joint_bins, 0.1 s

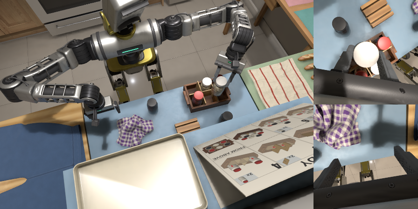R joints 118 55 -102 128 -71 89 -109, 327 -188 981, 0 0 -100, 0 -100 0, 110. L joints 103 92 -74 119 111 -89 -14, 360 344 1054, 33 -32 -89, -71 -71 -1, 47. Torso joints 350. Base. Camera 713 -22 1849, -38 7 -92, 28 96 -4

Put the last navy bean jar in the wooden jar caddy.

128 128 128 128 128 128 128 255 123 132 125 133 125 136 125 87 128 128 128 128
